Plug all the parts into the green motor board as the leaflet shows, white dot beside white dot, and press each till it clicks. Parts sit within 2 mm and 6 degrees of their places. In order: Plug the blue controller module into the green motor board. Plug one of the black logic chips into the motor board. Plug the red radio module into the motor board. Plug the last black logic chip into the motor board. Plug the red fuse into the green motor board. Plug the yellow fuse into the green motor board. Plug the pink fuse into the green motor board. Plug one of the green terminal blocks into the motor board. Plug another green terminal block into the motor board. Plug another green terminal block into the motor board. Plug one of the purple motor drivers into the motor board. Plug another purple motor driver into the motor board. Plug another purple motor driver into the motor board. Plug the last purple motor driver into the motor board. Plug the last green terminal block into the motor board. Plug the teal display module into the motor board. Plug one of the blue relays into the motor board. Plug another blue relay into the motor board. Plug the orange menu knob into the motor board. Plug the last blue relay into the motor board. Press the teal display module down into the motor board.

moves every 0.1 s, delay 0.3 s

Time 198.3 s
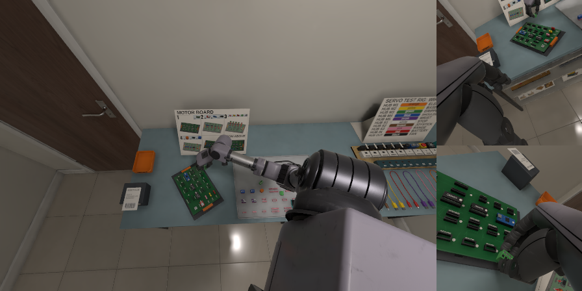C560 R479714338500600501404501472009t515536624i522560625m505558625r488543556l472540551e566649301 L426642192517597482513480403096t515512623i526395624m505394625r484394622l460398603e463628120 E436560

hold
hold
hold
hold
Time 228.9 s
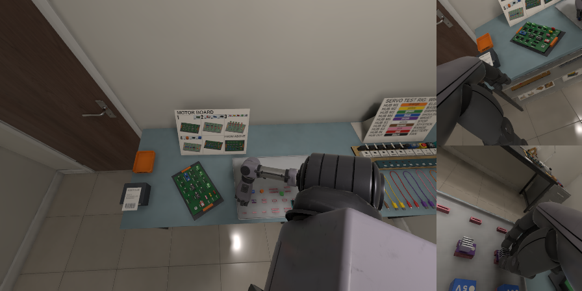C560 R536728295498599487469487406006t515539625i522565625m505556626r489540566l473537559e598639290 L426642192517597483513480403096t515512623i526395624m505394625r484394622l460398603e463628120 E436560

R500500500499500500500t504530485i499485495m500487492
R500500500493500500500m500489494r500500497
R500500501487500499500t505530484i499483494m500489494r500500497l500500498
R499500503485500499500t505527486i499483494m500491495l500500498
R499500503484500500500t504520491i499486496m500494497r500500497l500500498
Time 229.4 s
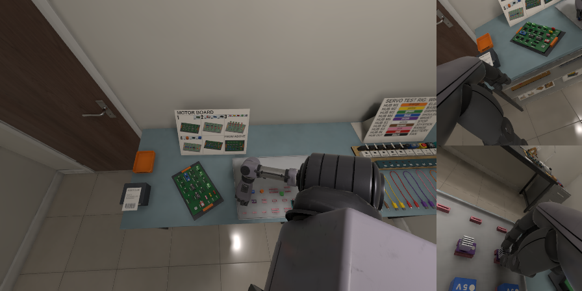C560 R536728295498599486469487406000t514543624i522564625m505551623r489540563l473537557e597639291 L426642192517597483513480403096t515512623i526395624m505394625r484394622l460398603e463628119 E436560

R499500503483500500500i499486495r500501497l500500498
R499500503483500499500t504523489i499484494m500493496l500501498
R499500503484500499500t504526487i498481493m500491495r500501498l500501498
R499500503485500499500t505528485i498479492m500490494r500501498l500501498
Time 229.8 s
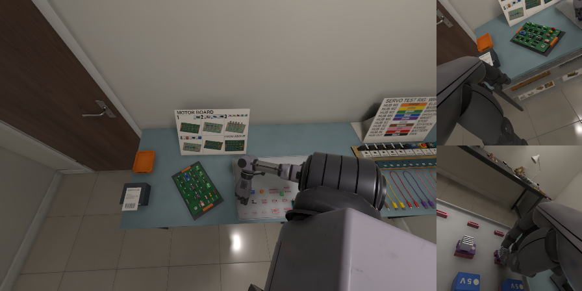C560 R536728295499594467469468410000t515544623i522565626m505549623r489540560l473537555e591641296 L426642192517597482513480403096t515512623i526395624m505394625r484394622l460398603e463628120 E436560

R499500502491500500500
R500501499497500500500t504525487i499486495m500492495r500501499l500501499
Rt504525487i499486495m500491495
Rl500501500
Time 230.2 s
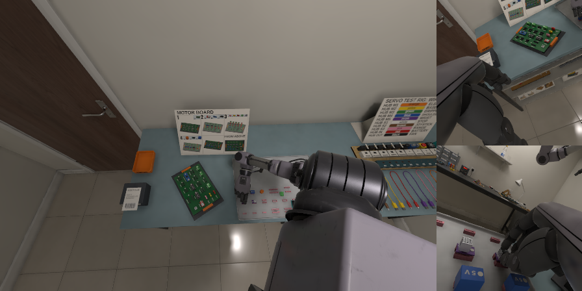C560 R536728296499584446469448420000t515545623i522562624m505549623r488542557l473538552e579645301 L426642192517597483513480403096t515512623i526395624m505394625r484394622l460398603e463628120 E436560

Rt503519491i499489496m500493496
R500500497507500500500t501507498i500497499m500498499
R500500496513500500500t500499500i500501500m500501500l500499500
R501500496516500500500
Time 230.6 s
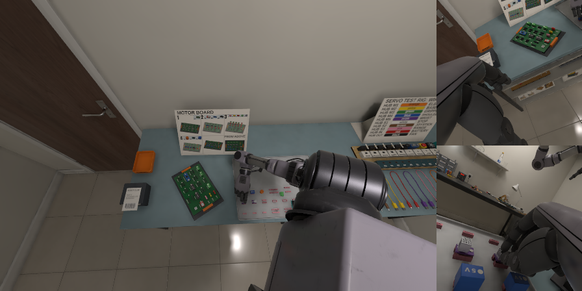C560 R536728296499582443469446422000t515546623i522561625m505549623r488542556l472539551e577645301 L426642192517597483513480403096t515512623i526395624m505394625r484394622l460398603e463628119 E436560

R501500495517500500500t500500499i500501500
R501501495517500501500t500500499i500502500m500501499
R501502495517500501500t500498500i500504501m500503500
R501502495517501501500t500492500i501510501m500510501r500499503l500500502
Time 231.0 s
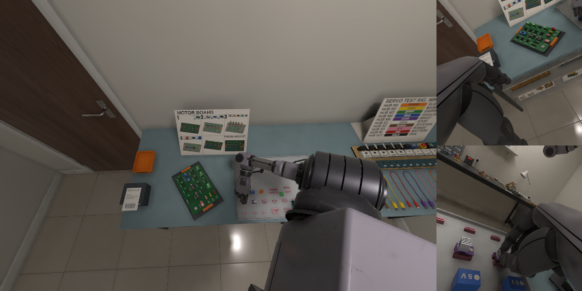C560 R536727296499591458469460414000t515543624i522562624m505551623r488542556l473539552e585643299 L426642192517597483513480403096t515512623i526395624m505394625r484394622l460398603e463628119 E436560

R501503495516501501500t500486501i501515502m500514502r500499505l500499505
R500504496510500501500t500487501i502518502m500512502r500499505
R500504497505500500500t500491501i502520503r500499506l500499505
Ri501507501m500503501r500499505
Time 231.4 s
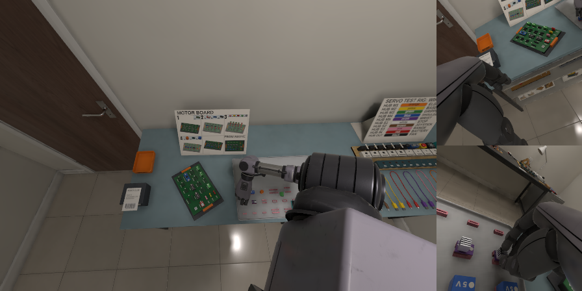C560 R536727295498598480469480407006t515539623i522563623m505556623r488542558l473538553e595639294 L426642192517597483513480403096t515512623i526395624m505394625r484394622l460398603e463628119 E436560

Ri500496500l500500503
Ri499492500
Ri499493500
Rt500504500i500499500m500497500r500500501
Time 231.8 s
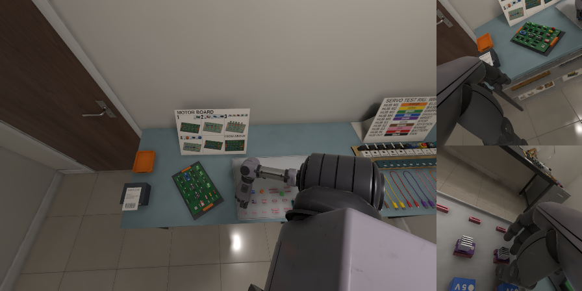C560 R536728295498599486469486406031t515528624i524581626m505566625r489540565l473537558e597639290 L426642192517597483513480403096t515512623i526395624m505394625r484394622l460398603e463627120 E436560

Ri500498500m500495500
Rt500504500i500495500m500495500
Rt500504500m500495500
Rt500504500i499494500m500495500
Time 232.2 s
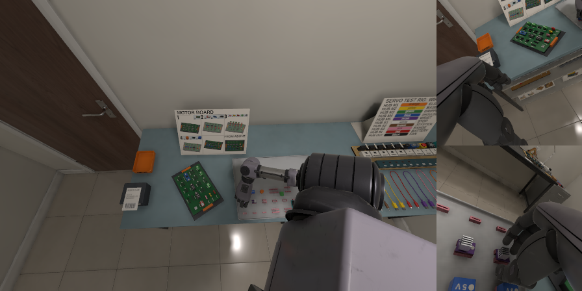C560 R536728295498599486469487406026t515529624i523574626m505565625r489540566l473537560e597639290 L426642192517597483513480403096t515512623i526395624m505394625r484394622l460398603e463628120 E436560

Rt500504500i499494500m500495500
Rt500504500i499494500m500495500
Rt500504500i499494500m500495500
Rt500504500i500499499m500495500
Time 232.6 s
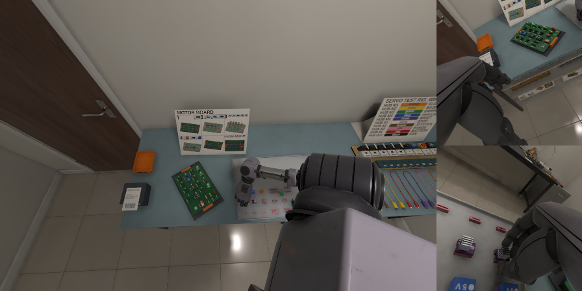C560 R536728295498599487469487406014t515534624i522568626m505559625r489540566l473537560e597639290 L426642192517597483513480403096t515512623i526395624m505394625r484394622l460398603e463628120 E436560

Rt500504500m500496500
Rt500505500i500500499m500497500
Rt500503500i500499500m500499500
Rt501512495i499492498m500493496r500500498l500500499
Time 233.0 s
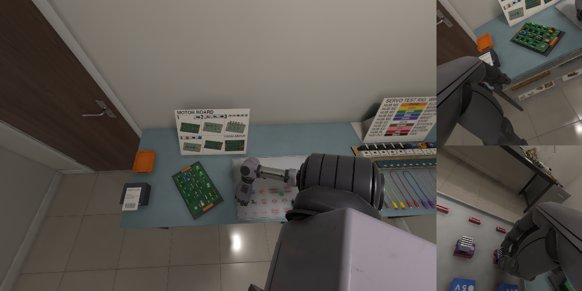C560 R536728295498599486469487406006t515538625i522565626m505553626r489540566l473537560e597639290 L426642192517597483513480403096t515512623i526395624m505394625r484394622l460398603e463628120 E436560

Rt503523488i499485495m500487492r500500497l500500497
Rt503523488i499485495
Rt503520491m500491495r500500497
R500500501496500500500r500500497l500500498
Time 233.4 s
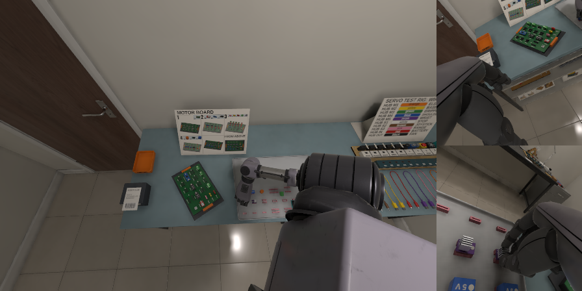C560 R536728295498599487469487406002t515541624i522565626m505551626r489540566l473537560e598639290 L426642192517597483513480403096t515512623i526395624m505394625r484394622l460398603e463628120 E436560

R500500502489500500500l500500498
R500500503484500499500r500500497l500500498
R500500504482500499500l500500498
R500500504482500499500
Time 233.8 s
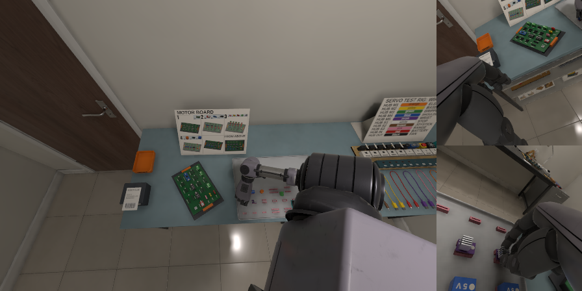C560 R536728295498599485469485406000t515543623i522564625m505547623r489540562l473537556e597639291 L426642192517597483513480403096t515512623i526395624m505394625r484394622l460398603e463628120 E436560

R500500504482500499500t503520491i499485495m500492496r500501497l500501498
R500501504482500499500
R500501504482500499500t503521490i499483494m500491495l500501498
R500501503486500499500t503520491m500492495r500501499
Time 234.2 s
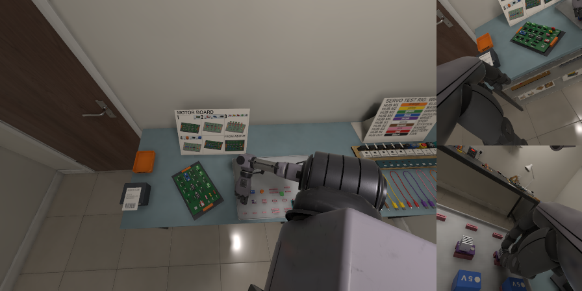C560 R536728295499591458469460414000t515543623i522565626m505547623r489540559l473538554e588642298 L426642192517597482513480403096t515512623i526395624m505394625r484394622l460398603e463628120 E436560

Ri499488496m500493496l500501499
R500501499499500500500t502517492r500501500l500501500
Rt502518492
Rt502518491r500500501
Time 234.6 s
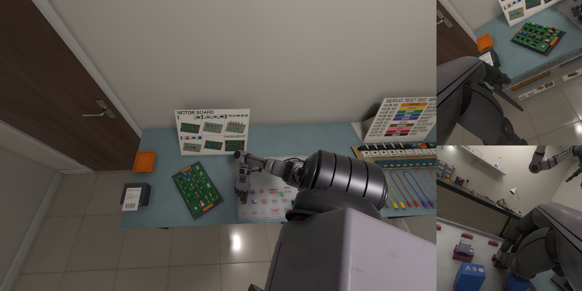C560 R536728296499579439468442425000t515545622i522561624m505547623r488542556l473539552e574646302 L426642192517597483513480403096t515512623i526395624m505394625r484394622l460398603e463628120 E436560

R500500498506500500500t502519491
R501498497515500500500
R501496495522500500500t502517492r500500501l500500501
R501496494525500501500t501512495i499493498m500496497
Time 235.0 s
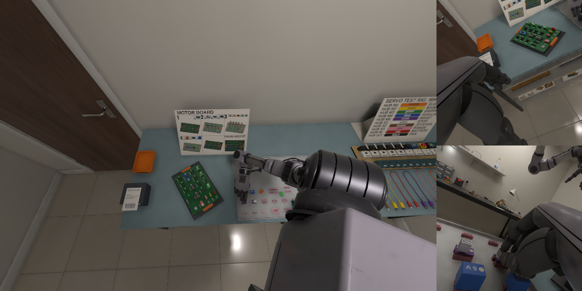C560 R536728296499580439469442425000t516545622i522561624m505547624r488542557l472539552e574646302 L426642192517597483513480403096t515512623i526395624m505394625r484394622l460398603e463628120 E436560

R501497494524500501500m500495497r500499501
R501498494523500501500t501514494i499492498r500499501l500500501
R500499495518500501500t502516493m500494497
Rm500493496
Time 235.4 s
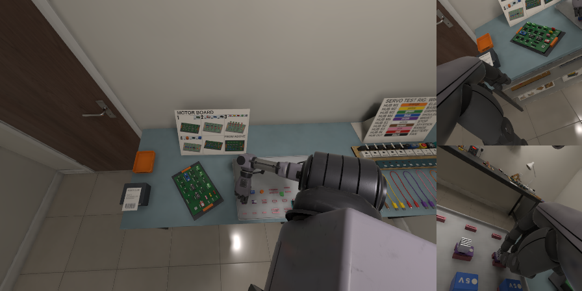C560 R536727295499594467469468410000t515545623i522561624m505547623r488542558l472539553e590641298 L426642192517597483513480403096t515512623i526395624m505394625r484394622l460398603e463628119 E436560

Rt502517492i499492497
Rt502517492i499492497m500492495
Rt502515492i499491496
R500501500t502516492i499490497r500501499l500500499
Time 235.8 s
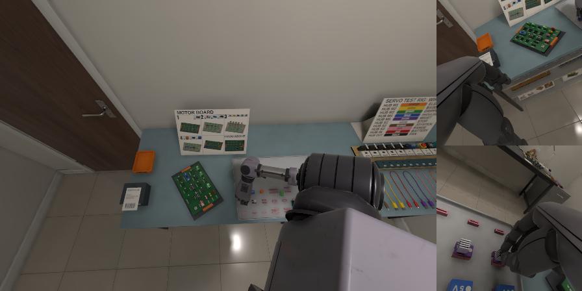C560 R535726295499599486470486406000t516546622i522560624m505547624r488541559l472540553e598638291 L426642192517597483513480403096t515512623i526395624m505394625r484394622l460398603e463628120 E436560

R500499499t502517491i499489496m500492495
R500491499
R500478500t502519490i499489496m500491495
R496470503500502501500t503520489i499488495r500500499l500500499
R487471506500506501500t503521488m500491494
R474479512500512500500t502520489i499488495m500492495
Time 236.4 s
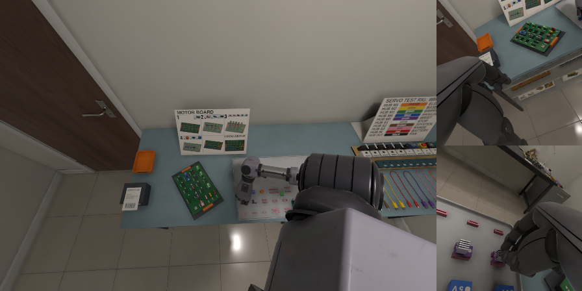C560 R536723295499599486469487406000t516548621i522560625m505546622r488542558l472539552e599638292 L426642192517597483513480403096t515512623i526395624m505394625r484394622l460398603e463628120 E436560

R459488519500518500500t503519489i499486495r500501499l500501499
R448494524500522500500
R443498527500525500500t503518489
R444500526500525500500
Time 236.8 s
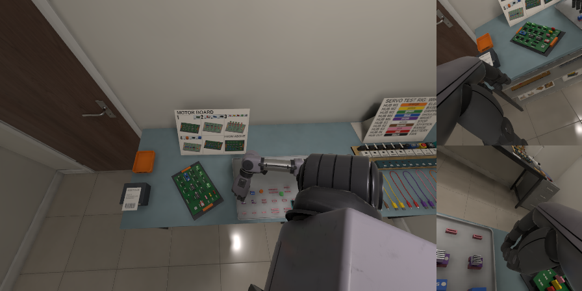C560 R528713298497599487458487410000t516553620i522560624m505541620r488542557l472540552e603632299 L426642192517597483513480403096t515512623i526395624m505394625r484394622l460398603e463627120 E436560

R444500527500525501500
R443500526501525501500t502512494i499490496m500498499r500501498l500501498
R443500527501526500500t500503498i500495498m500502502
R443502526501526500500t499495501i500499500m500506504r500501498
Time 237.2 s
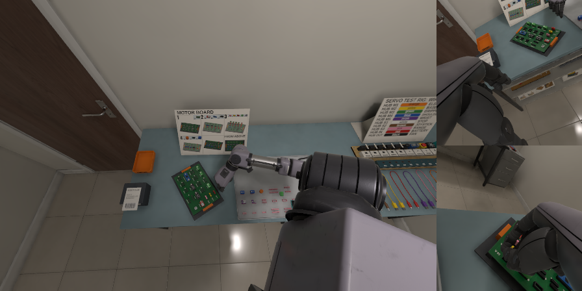C560 R504712310493599488429487430000t516553619i522560625m505541620r488543556l472540551e592639300 L426642192517597482513480403096t515512623i526395624m505394625r484394622l460398603e463628120 E436560

R445505525501524500500t499491503i500502501m500508505r500500499
R453509521501521500500r500499502l500499502
R466513515501515500500t498493502r500498504l500498504
R482512508501509500500m500504502r500498505
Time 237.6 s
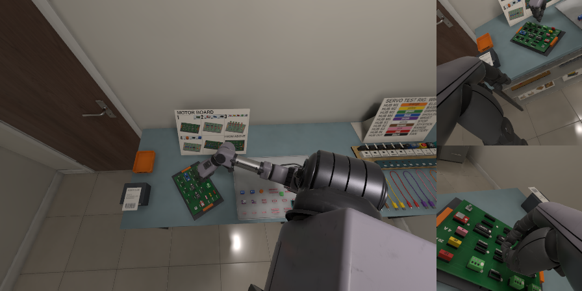C560 R480712322489599492409487461000t517551620i522561625m505542621r488544554l472541549e575648296 L426642192517597482513480403096t515512623i526395624m505394625r484394622l460398603e463628120 E436560

R493507503i500499499l500499503
Rl500499502
Rt498490503i500499501m500505503r500498507l501498507
Rt498493503i500498501
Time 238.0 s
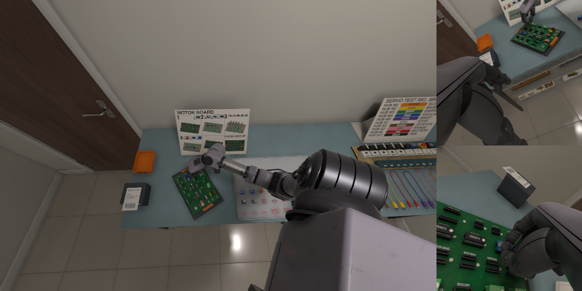C560 R468716327488599494403487479000t517547621i522562626m505545623r488542558l472539553e560652293 L426642192517597482513480403096t515512623i526395624m505394625r484394622l460398603e463628120 E436560

R505498498501498500500t498486503i500499501m500513502r500499505
R513493494501494500500t498487501i500503499m500513501r500500502l500500501
R527492488500488500500t499486500i501507499m500516500
R541496481500482500500t500491500i501507500
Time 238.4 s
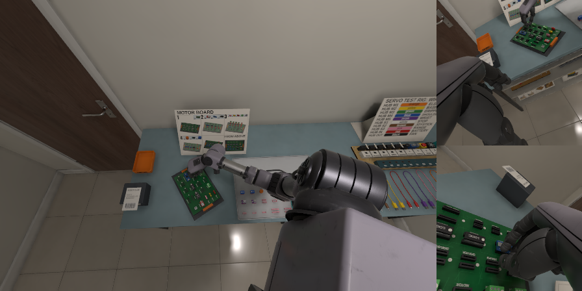C560 R468716327488599494403487479000t516541623i522560626m505549626r489540565l473537559e560652292 L426642192517597483513480403096t515512623i526395624m505394625r484394622l460398603e463628120 E436560

R552499475500478500500
R557500472499475500500t500499500
R558500472499474500500
R558500473499474500500
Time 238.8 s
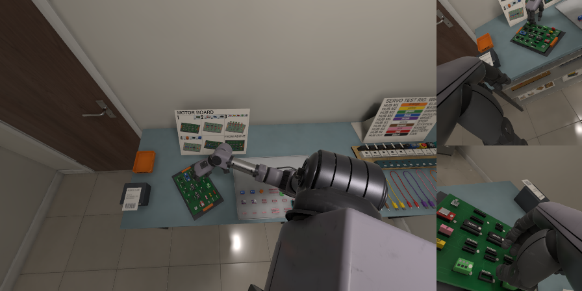C560 R481714321489599493409487459025t515527624i522566625m505566626r489540566l473537560e570650294 L426642192517597483513480403096t515512623i526395624m505394625r484394622l460398603e463627119 E436560

R557501472499474500500t500501501
R558501472499474499500
R557502473499474499500
R555504473499475500500
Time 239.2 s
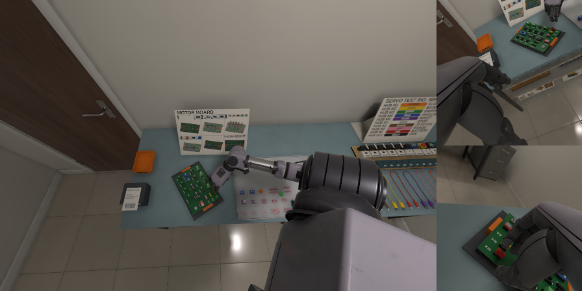C560 R505714309492599490430487429026t515526624i522567626m505567626r489540566l473537560e589642298 L426642192517597483513480403096t515512623i526395624m505394625r484394622l460398603e463627119 E436560

R546508477499479500500
R533513483499485499500
R519517491499491499500
R507519497
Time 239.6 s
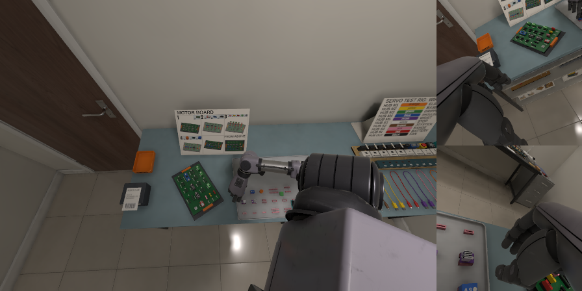C560 R529715297496599487460487409025t515527625i522567626m505567626r489540566l473537560e601634297 L426642192517597483513480403096t515512623i526395624m505394625r484394622l460398603e463627119 E436560

R502516499
hold
R500502500
hold
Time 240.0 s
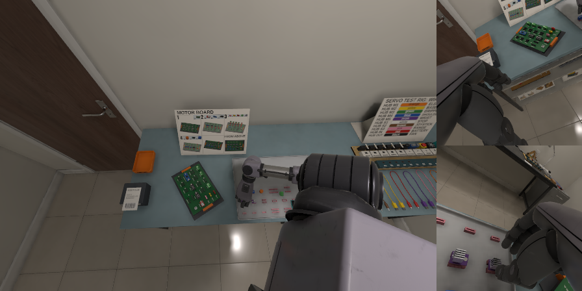C560 R536722293498599486470486406025t515527625i522567626m505567626r489540566l473537560e601636292 L426642192517597483513480403096t515512623i526395624m505394625r484394622l460398603e463628120 E436560

hold
hold
R500502500
R499504501
R499508501
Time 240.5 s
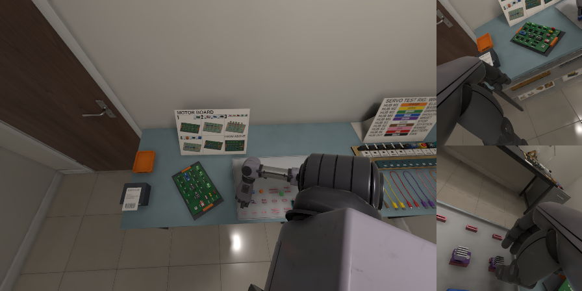C560 R536723293498599486470486406025t515527625i522567626m505567626r489540566l473537560e600637291 L426642192517597483513480403096t515512623i526395624m505394625r484394622l460398603e463628120 E436560

R499511501
R500509499
R500505500
hold
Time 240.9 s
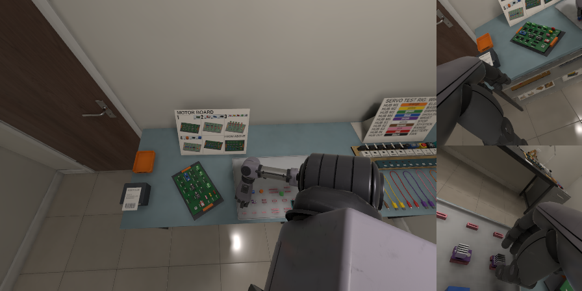C560 R535725294498599486470486406025t515527625i522567626m505567626r489540566l473537560e599638290 L426642192517597483513480403096t515512623i526395624m505394625r484394622l460398603e463628120 E436560

hold
hold
Rt500503500i500497500m500497500
Rt500506500i499494500m500494500
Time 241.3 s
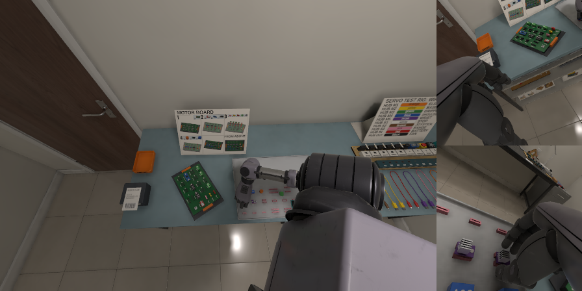C560 R535728294498599486470486406025t515527625i522567626m505567626r489540566l473537560e597640289 L426642192517597483513480403096t515512623i526395624m505394625r484394622l460398603e463628120 E436560

Rt500506500i499494500
Rt500506500i499493500m500494500
Rt500506500i499493500m500494500
Rt500506500i500495500m500494500
R500500500i500499499m500494500
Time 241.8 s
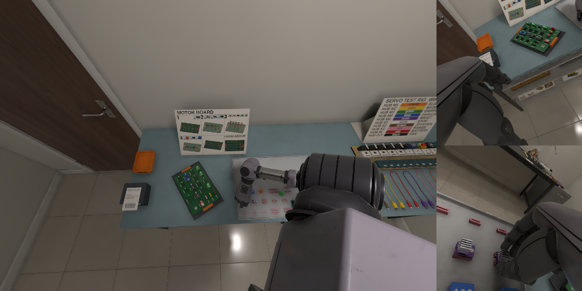C560 R535728294498599486470486406016t515532625i522562626m505562626r489540566l473537560e597640289 L426642192517597483513480403096t515512623i526395624m505394625r484394622l460398603e463628120 E436560

Rt500501499m500494499
Rt501510497i499491497m500497498
Rt503523491i499483495m500493495r500500497l500500498
Rt505534484i498478492m500489493
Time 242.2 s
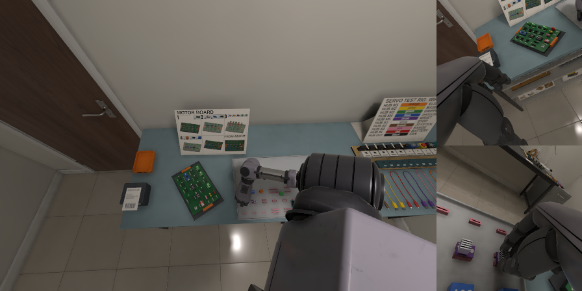C560 R535728294498599486470486406006t515536625i522560626m505554626r489540566l473537560e597640289 L426642192517597483513480403096t515512623i526395624m505394625r484394622l460398603e463628120 E436560

Rt506536481i498477490m500489493r500500497l500500497
R500500500499500500500t505532484i498478490m500493496r500500497
R500500500493500500500t505525490i498481493m500497499r500500497l500500498
R500500502486500499500i498480492r500500497l500500498
